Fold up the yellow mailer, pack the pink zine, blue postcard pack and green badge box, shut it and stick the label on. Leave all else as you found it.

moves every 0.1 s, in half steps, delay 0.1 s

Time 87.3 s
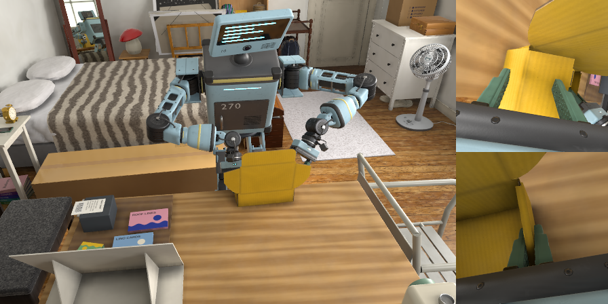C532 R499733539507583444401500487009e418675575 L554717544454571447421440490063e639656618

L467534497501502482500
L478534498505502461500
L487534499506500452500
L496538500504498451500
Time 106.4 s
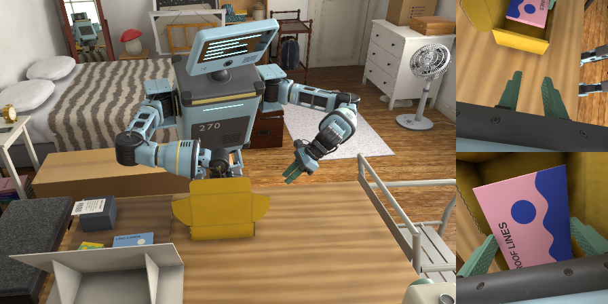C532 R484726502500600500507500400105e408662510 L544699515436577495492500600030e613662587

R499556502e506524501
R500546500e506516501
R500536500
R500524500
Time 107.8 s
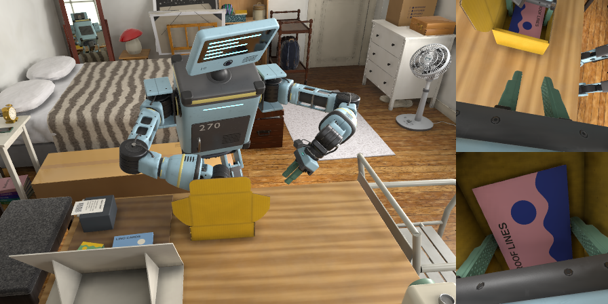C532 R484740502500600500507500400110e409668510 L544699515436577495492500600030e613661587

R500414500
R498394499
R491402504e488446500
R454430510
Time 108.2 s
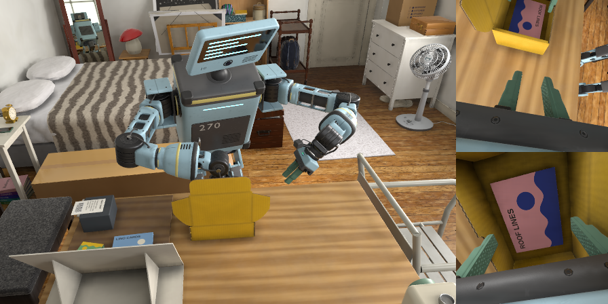C532 R484723502500600500507500400110e407661510 L544699515436577495492500600030e613661587

R413460517
R385482517
R380490514
R378496508502498501500e386496553
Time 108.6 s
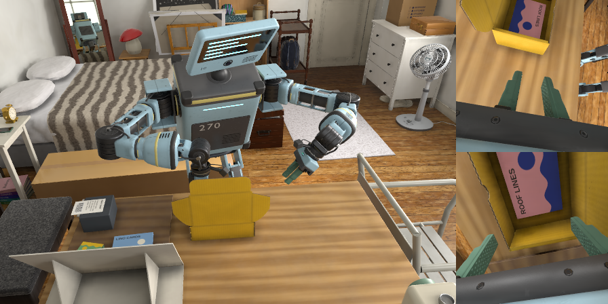C532 R461715506500600499507499400110e385655516 L543699515436577495492500600030e613661587

R380496502e387496563
R380498502e398502569
R379498499e405506576
R381498492500498500500e418502579
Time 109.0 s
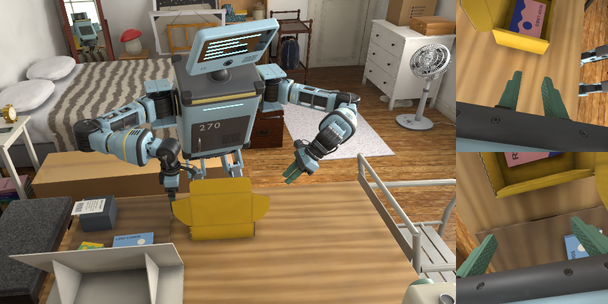C532 R438714506500600500508500400110e367655527 L544700515436577495492500600030e613661587

R387498479
R403502451502496501500
R420504419502496501500
R440508398502496501500
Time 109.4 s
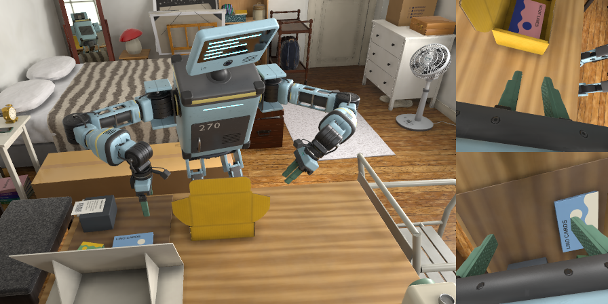C532 R414714495500600500511500401110e352656542 L544699515436577495492500600030e613661587

R453514392500496500500
R466538409497496501500
R475562436e524510472
R488548465499498502500
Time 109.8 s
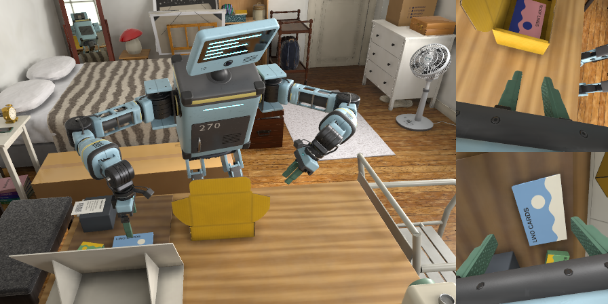C532 R405722477500600500513500401110e357658536 L544699515436577495492500600030e613662587

R498518487
hold
hold
R501500498
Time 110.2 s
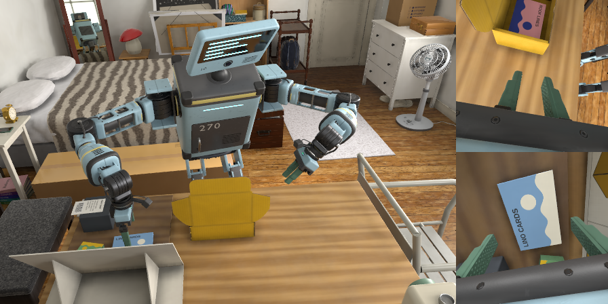C532 R405724475500600500514500401110e358658535 L544699515436577495492500600030e613662587

R501500498
R501520498500500500495
R499558497
R498576496
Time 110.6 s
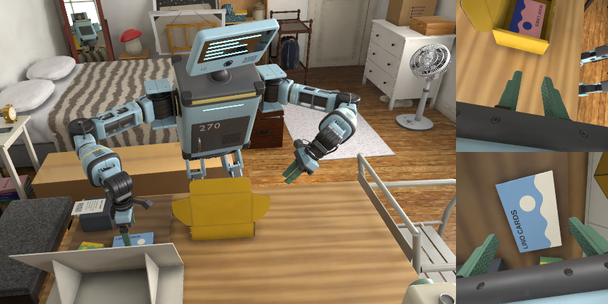C532 R405729475500600500514500401105e358660535 L544699515436577495492500600030e613662587

R498562499
R500534500
R500512500
hold
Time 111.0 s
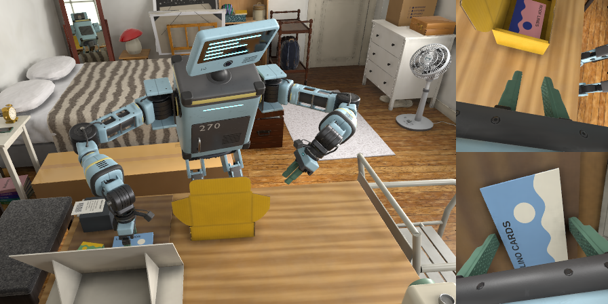C532 R405738474500600500514500401105e359663534 L544699515436577495492500600030e613662587

R500500500
hold
R500500500500500500497
hold
R500500500500500500497
hold
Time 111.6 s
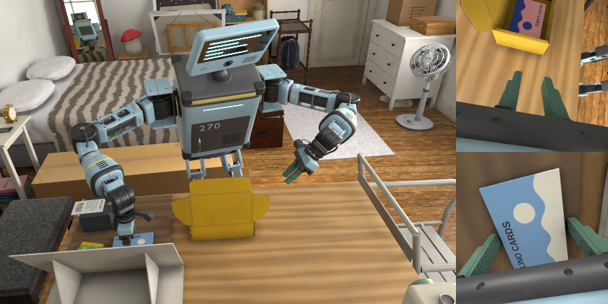C532 R405738474500600500514500401099e359663534 L544699515436577495492500600030e613662587

R500500500500500500497
hold
R500500500500500500497
hold
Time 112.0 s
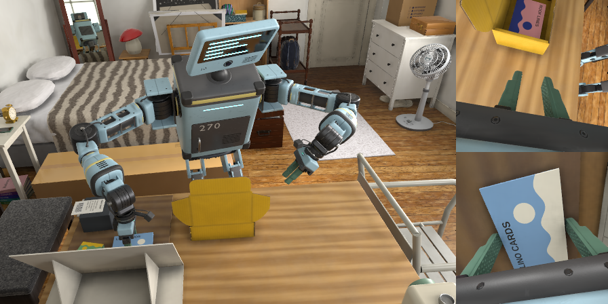C532 R405738474500600500514500401093e359663534 L544699515436577495492500600030e613662587

R500500500500500500497
hold
R500500500500500500497
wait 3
R500458500
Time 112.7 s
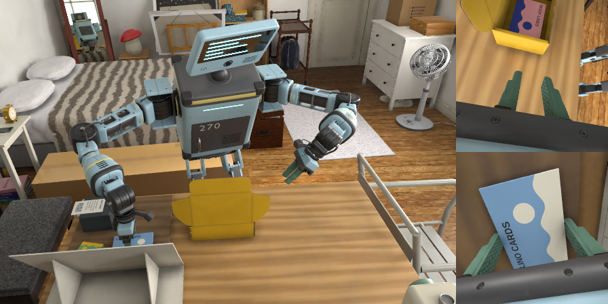C532 R405738474500600500514500401090e359663534 L544699515436577495492500600030e613662587

R502416501
R505396508e488466512
R509406524e487468513
R522430553500502500500e478478524
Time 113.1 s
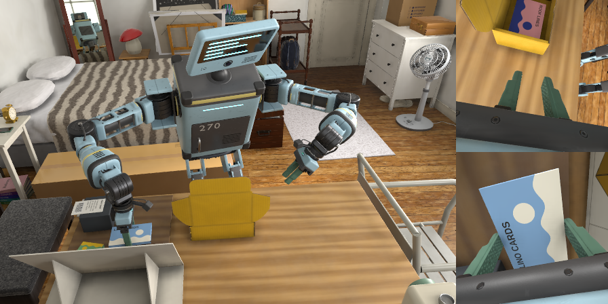C532 R405724475500600500514500401090e358659535 L544699515436577495492500600030e613661587

R534460586500504500500e475492529
R544476601500504500500e474494531
R553488602500504500500
R573496584503504499500
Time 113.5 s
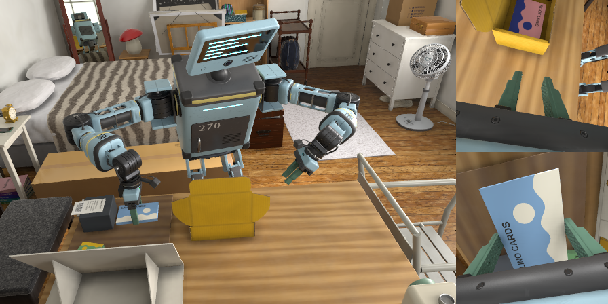C532 R413713494500600499511499401090e352656542 L544699515436577495492500600030e613662587

R594498561503504499500
R609500533
R615502511500502500500e580492422
R617504503e591492422
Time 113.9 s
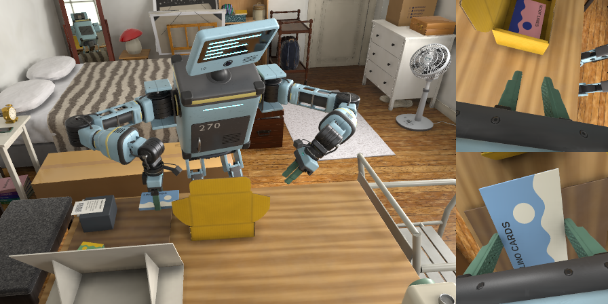C532 R433713505500600500509500400090e363655530 L544699515436577495492500600030e613661587

R617504500e593494430
R616504497e601498437
R613504495498502499500e605500446
R606508494e596502457
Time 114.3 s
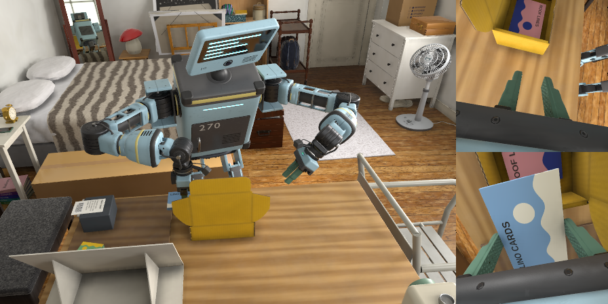C532 R455714505499600500508500400090e379654519 L544699515436577495492500600030e613661587

R599510490e595504466
R593514486e588508474
R582514484e579508482
R548512489
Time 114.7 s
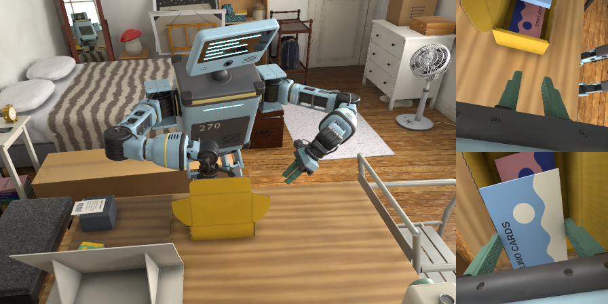C532 R479716503500600500508500400090e405655510 L544699515436577495492500600030e613662587

R516504496
hold
hold
R500530500
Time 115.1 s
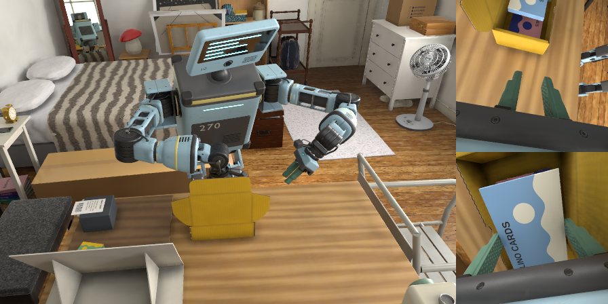C532 R484717502500600500508500400090e407656510 L544699515436577495492500600030e613662587

R501562503
R499578502
R500572500
R499558502e506526501
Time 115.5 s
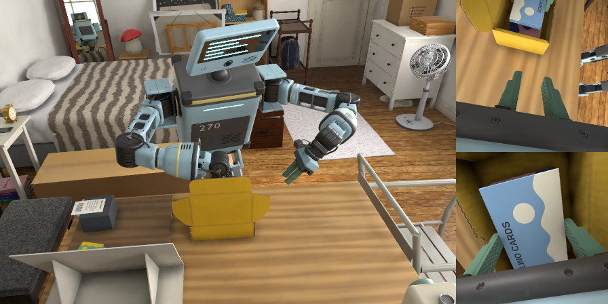C532 R484730502500600500507500400090e408664510 L544699515436577495492500600030e613662587

R499540502e506516501
R500522500e502508501
hold
hold
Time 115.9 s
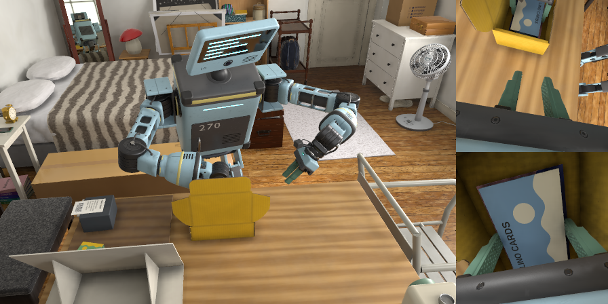C532 R484737502500600500508500400090e408666510 L544699515436577495492500600030e613661587

R500502500500500500508
hold
hold
hold
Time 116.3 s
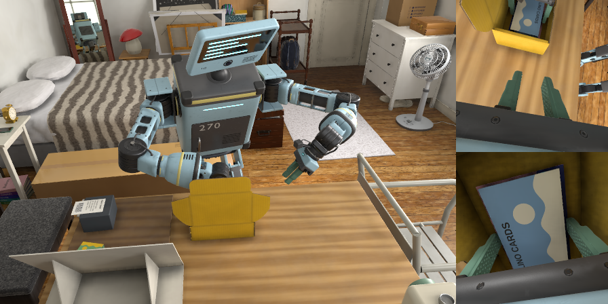C532 R484738502500600500508500400098e408666510 L544699515436577495492500600030e613661587

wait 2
R500460500
R500420500
R498400499
R489410503e483450501
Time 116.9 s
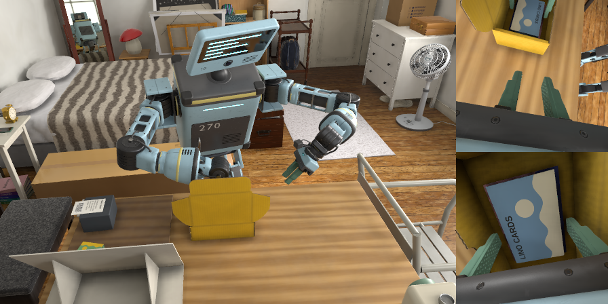C532 R484729502500600500508500400098e407662510 L544699515436577495492500600030e613661587

R454436510
R415466517
R392486517
R387492514502502501500
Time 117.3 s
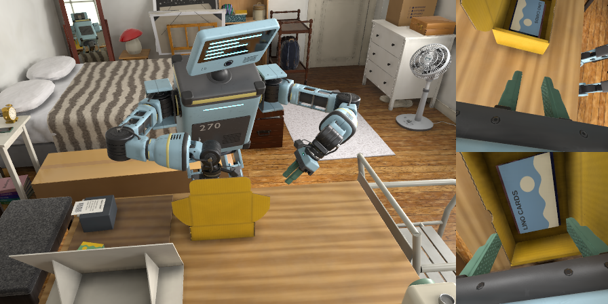C532 R474715504500600500508500400098e397655512 L544699515436577495492500600030e613661587

R388496507502504501500e394496548
R389498503500506500500e399496556
R388498500500506500500e404500563
R388498500502504501500e409504569
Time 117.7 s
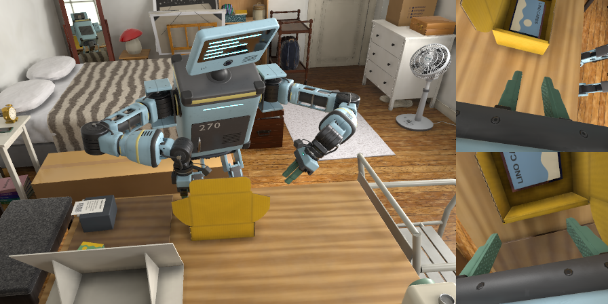C532 R447714506500600499504499400098e369655526 L544700515436577495492500600030e613662587

R389496498502504501500e415502575
R388500496502506501500
R391498483500506500500
R395500469500506500500
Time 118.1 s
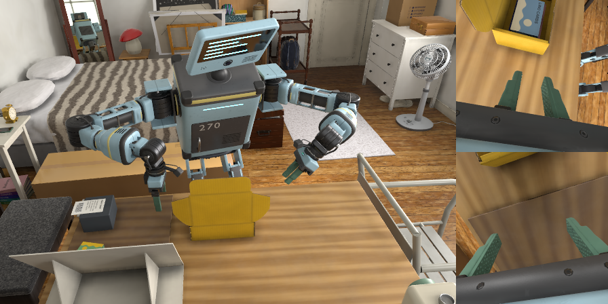C532 R422714504500600500500500400098e352656542 L544699515436577495492500600030e613661587

R401502452502508501500
R406504439501510503500
R410504432499510502500
R413502431499510502500
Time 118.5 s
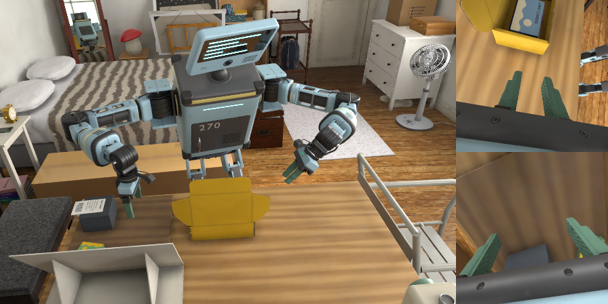C532 R404714495500600501495501400098e348657549 L544699515436577495492500600030e613661587

R413502431500510500500
R414504430500508500500
R412506429499508502500e510496483
R416510431497508501500e517494473
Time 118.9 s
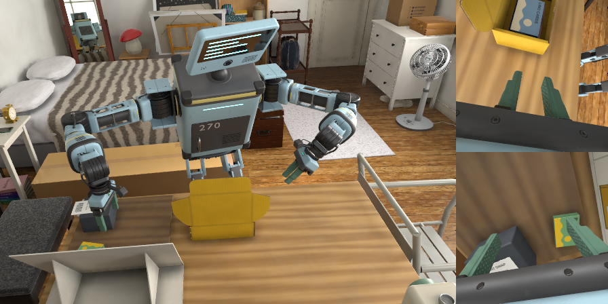C532 R382715479501600501488501401098e348657547 L544699515436577495492500600030e613661587

R432534443497508501500
R451558461499506502500
R475548480
hold
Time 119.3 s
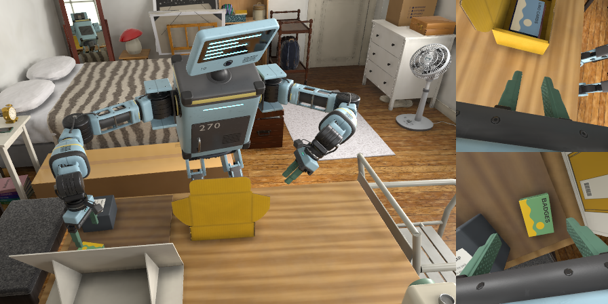C532 R369722469500600501483501401098e351658543 L544699515436577495492500600030e613661587

hold
hold
R501500498
hold
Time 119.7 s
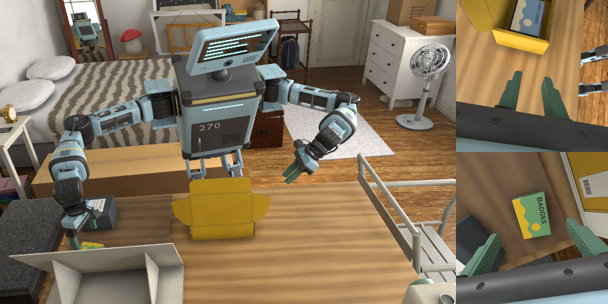C532 R369724468500600500483500401098e352659543 L544699515436577495492500600030e613661587

R501516498500500500472
R500544500
R500558500
R500550500
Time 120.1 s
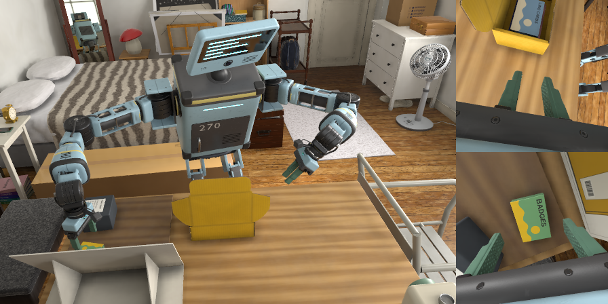C532 R369728467500600500483500401082e352660542 L544699515436577495492500600030e613661587

R500538500
R500530500
R500522500
hold
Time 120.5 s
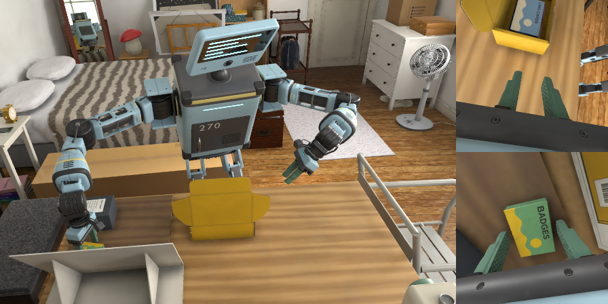C532 R369737467500600500483500401070e353662541 L544699515436577495492500600030e613661587

hold
hold
hold
R500500500500500500497
hold
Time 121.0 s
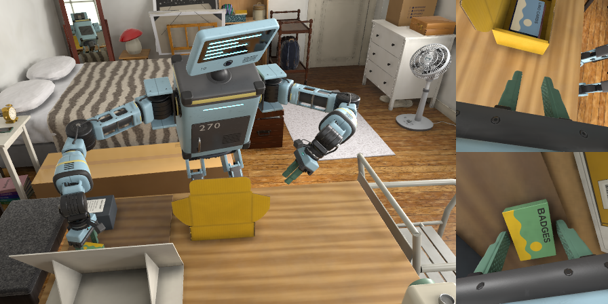C532 R369738467500600500483500401069e354663540 L544699515436577495492500600030e613661587

hold
R500500500500500500497
hold
R500500500500500500497
